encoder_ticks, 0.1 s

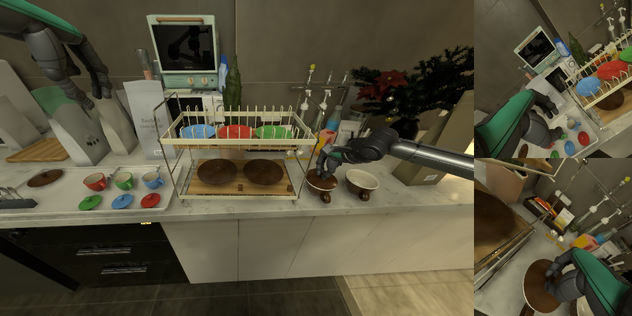R joints 97 70 -97 105 63 -53 42, 564 -307 91, 3 -1 -100, 100 4 3, 9, tips 16 34 125, 24 57 126, 7 59 126, -10 43 56, -22 41 51. L joints 149 73 -98 122 90 -87 49, 423 249 397, 17 1 -99, -99 0 -17, 23, tips 15 -28 125, 23 -66 126, 6 -66 125, -10 -40 66, -21 -39 60. Torso joints 261. Base. Head 0 30. Camera 138 0 470, 81 0 -59, 0 -100 0
3150,2844,946,3238,2767,1447,2528,9,16,34,125,24,57,126,7,59,126,-10,43,56,-22,41,51,3745,2876,934,3437,3075,1053,2605,23,15,-28,125,23,-66,126,6,-66,125,-10,-40,66,-21,-39,60,261,0,0,2048,2049,2387

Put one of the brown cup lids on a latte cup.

3147,2844,945,3237,2763,1451,2530,0,17,53,117,22,50,123,6,47,120,-11,42,56,-21,41,51,3745,2876,934,3437,3075,1053,2605,23,15,-28,125,23,-66,126,6,-67,125,-10,-40,66,-21,-39,60,261,0,0,2048,2049,2387
